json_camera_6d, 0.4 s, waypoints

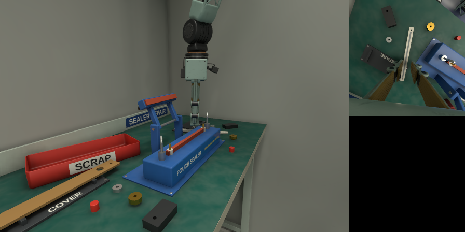R 86 12 789, 0 97 24, -13 23 -96, 31. Camera 257, -3 -97 -23
{"arm": {"position": [0.086, 0.012, 0.789], "rotation": [0.991, 0.035, -0.126, -0.131, 0.234, -0.963], "gripper": 0.031}}

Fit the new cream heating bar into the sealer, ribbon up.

{"arm": {"position": [0.111, 0.027, 0.795], "rotation": [0.986, 0.037, -0.165, -0.169, 0.236, -0.957], "gripper": 0.031}}
